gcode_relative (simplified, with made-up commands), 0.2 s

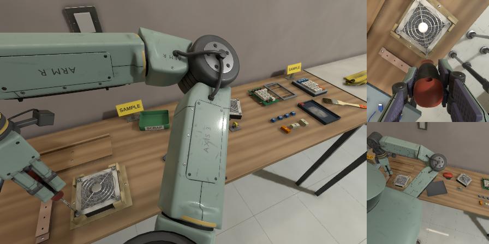R 481 183 209, 0 0 -100, -76 -65 0, 31. Base. Head -20 44. Camera 233 -28 539, 68 -25 -69, -34 -94 0

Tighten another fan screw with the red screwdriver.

G91 G1 X2.0 Y0.8 Z0.2 A0.1 B0.0 C25.6 S21.5
